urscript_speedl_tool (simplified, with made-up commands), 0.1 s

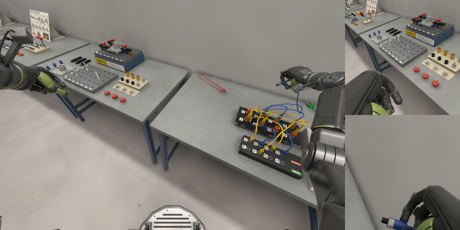R 562 391 568, 15 86 49, -17 -46 87, 2, tips 17 34 106, 20 57 107, 7 45 63, -10 43 56, -22 42 51. L -360 282 366, 35 89 30, 64 0 -76, 11, tips 17 -28 106, 17 -65 108, 6 -43 74, -10 -40 66, -21 -39 59. Base. Head 0 48. Camera 620, 0 75 67, 100 0 0

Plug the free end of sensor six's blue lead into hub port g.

right: speedl(in_tool([0.066, -0.054, -0.024, -0.21, -0.29, -0.59]), a=5)
right: rq_move(255)
right: set_thumb([0.000, 0.000, 0.000])
right: set_index([-0.002, 0.010, 0.004])
right: set_middle([0.000, 0.000, 0.000])
right: set_ring([0.000, 0.000, 0.000])
right: set_little([0.000, 0.000, 0.000])
left: speedl(in_tool([0.000, 0.000, 0.000, 0.00, 0.00, 0.00]), a=5)
left: rq_move(226)
left: set_thumb([0.000, 0.000, 0.000])
left: set_index([0.000, 0.000, 0.000])
left: set_middle([0.000, 0.000, 0.000])
left: set_ring([0.000, 0.000, 0.000])
left: set_little([0.000, 0.000, 0.000])
set_base([0.000, 0.000, 0.00])
set_head([0.00, 0.00])
